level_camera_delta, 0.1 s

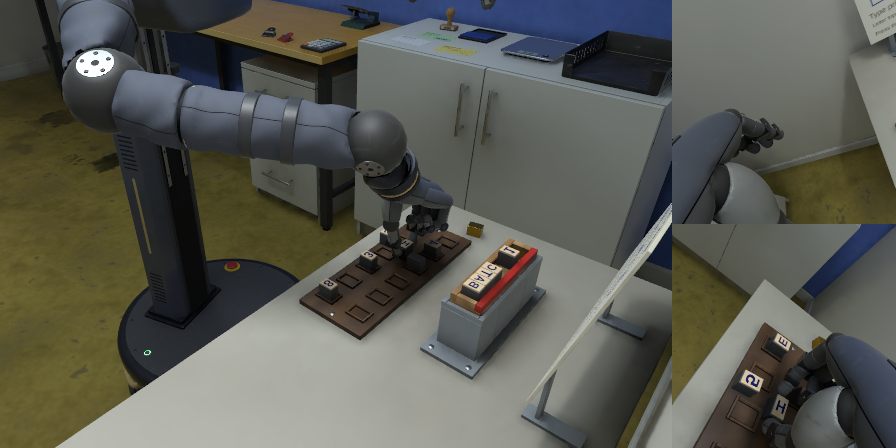R 100 449 645, -1 100 0, 67 1 74, 13, tips 15 28 124, 15 68 125, 6 43 74, -10 40 66, -21 39 60. L 177 165 905, 0 100 0, -92 0 40, 96, tips 15 12 123, 21 -106 124, 4 -106 125, -13 -107 122, -28 -104 102. Base. Camera 481, 0 54 84, 100 0 0

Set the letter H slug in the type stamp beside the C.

R500500500500500500495t500503500i500496500m500500500r500500500l500500500 L500500500500500500500
